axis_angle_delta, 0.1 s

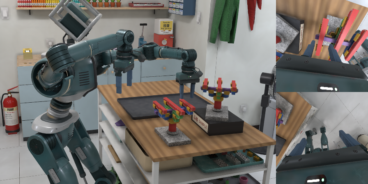R 378 -175 1143, 0 0 -100, 0 -100 0, 110. L 580 183 1021, 0 0 -100, -79 -61 0, 46. Base. Camera 885 -1493 1551, -31 91 -29, 95 33 2

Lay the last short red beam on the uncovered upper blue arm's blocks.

right position: 0.0 0.0 0.0
left position: -2.6 -1.3 3.6; rotation: 0.52 0.83 -0.19 0.1; gripper: 7.0
